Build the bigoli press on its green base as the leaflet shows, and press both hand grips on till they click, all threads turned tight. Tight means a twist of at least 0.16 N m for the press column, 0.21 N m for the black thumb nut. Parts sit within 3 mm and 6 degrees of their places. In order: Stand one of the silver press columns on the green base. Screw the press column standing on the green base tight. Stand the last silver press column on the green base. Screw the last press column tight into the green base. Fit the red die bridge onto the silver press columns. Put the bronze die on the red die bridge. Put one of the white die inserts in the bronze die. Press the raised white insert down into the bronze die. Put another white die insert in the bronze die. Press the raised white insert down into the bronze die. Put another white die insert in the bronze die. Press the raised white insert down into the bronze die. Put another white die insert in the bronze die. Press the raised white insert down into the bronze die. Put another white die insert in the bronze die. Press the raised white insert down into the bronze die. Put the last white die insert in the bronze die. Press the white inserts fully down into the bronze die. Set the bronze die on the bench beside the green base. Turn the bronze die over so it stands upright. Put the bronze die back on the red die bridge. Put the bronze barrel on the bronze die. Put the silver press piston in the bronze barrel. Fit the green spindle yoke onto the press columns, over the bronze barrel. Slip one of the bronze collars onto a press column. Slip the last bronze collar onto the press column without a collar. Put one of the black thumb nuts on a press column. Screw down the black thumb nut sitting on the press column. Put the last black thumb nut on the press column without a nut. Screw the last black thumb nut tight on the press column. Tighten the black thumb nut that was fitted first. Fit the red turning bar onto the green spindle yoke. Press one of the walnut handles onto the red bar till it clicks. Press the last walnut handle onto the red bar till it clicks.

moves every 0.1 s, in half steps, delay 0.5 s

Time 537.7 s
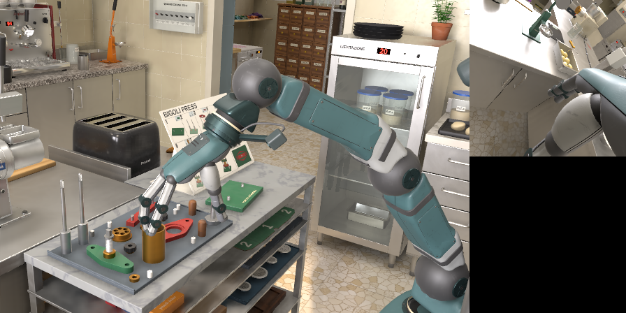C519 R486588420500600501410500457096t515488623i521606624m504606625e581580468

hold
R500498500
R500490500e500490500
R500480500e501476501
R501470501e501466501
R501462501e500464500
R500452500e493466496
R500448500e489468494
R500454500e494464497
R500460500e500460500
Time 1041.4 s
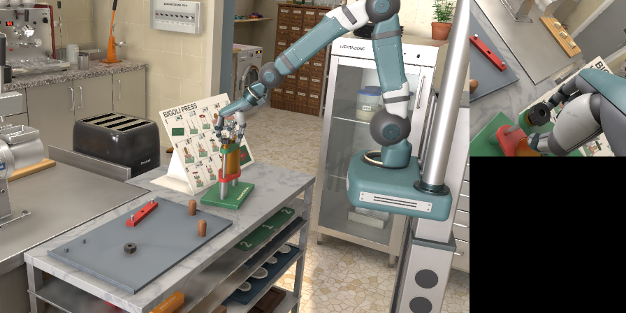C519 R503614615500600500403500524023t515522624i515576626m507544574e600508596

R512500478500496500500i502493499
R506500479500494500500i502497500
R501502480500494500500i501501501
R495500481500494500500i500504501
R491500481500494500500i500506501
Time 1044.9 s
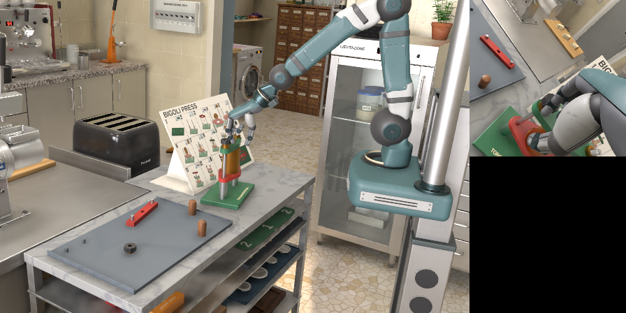C519 R509614611500600500402500521017t515522625i516565624m507544574e606507594

R507500491t500498500i499513501
R505490491i499512501
R499484492500498498500
R485492482500494498500
R472508468500490500500i500502500
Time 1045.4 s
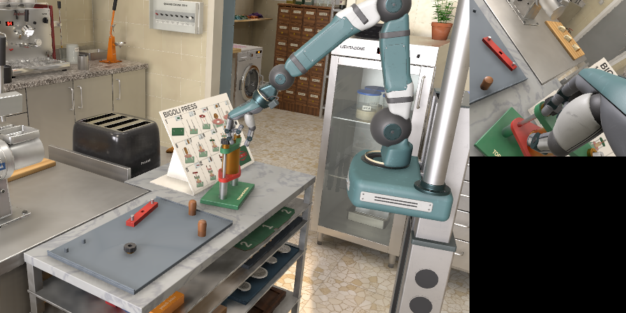C519 R509614610500600500402499520019t515522624i516568625m507544574e606507594

R457524451500486500500i500495499
R446532434500482500500i500493499
R438536425500482500500
R436536424500482502500i500497500
R438536421500482502500
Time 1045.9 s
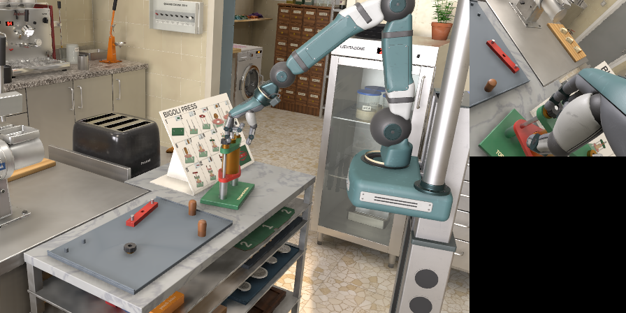C519 R509612607500600500402500518027t515520624i515581626m507544574e608507593

R440536421498484500500
R438536421498484500500
R436536422500486502500
R438536421498486502500
R438536421498486502500
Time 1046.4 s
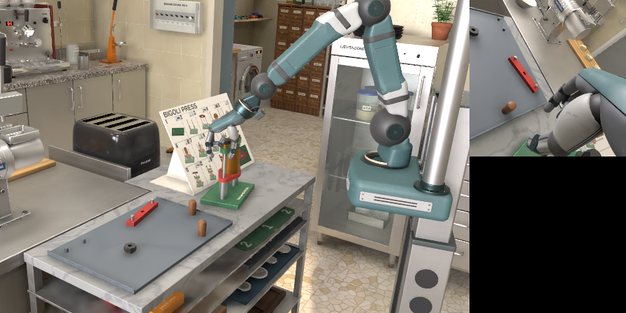C519 R495621591500600500400500502024t515520624i515575625m507544574e591511592

R438538421498488502500
R438538421498488500500
R438536421500488500500
R438536423500490502500
R438536423498490502500
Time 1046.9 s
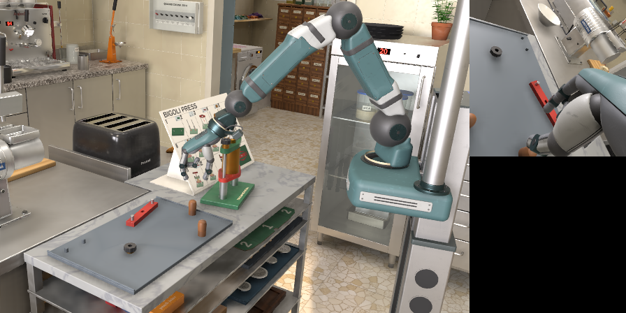C519 R478631570501600500401501487024t515520624i515574625m507544574e572520586

R438536423498490502500
R438536425498492502500
R441534427498492502500
R449528438500494502500
R461524452500494502500
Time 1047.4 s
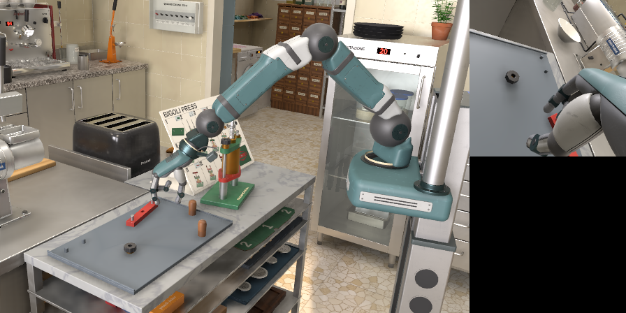C519 R461641550501600500403501476024t515520624i515574625m507544574e556535576

R477522473
R492520489
R498512498
R500504500
hold
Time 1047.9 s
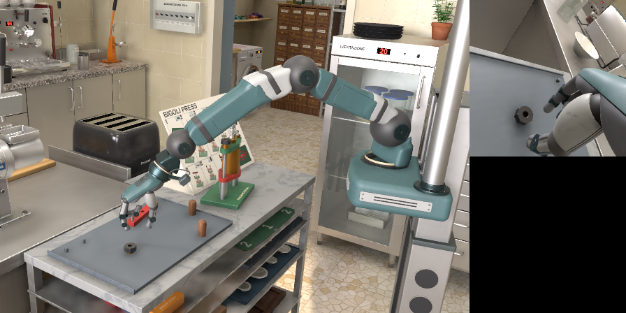C519 R445650530501600500405501469024t515520624i515574625m507544574e544555567

hold
R500514500
R500530500
R500536500
R500530500
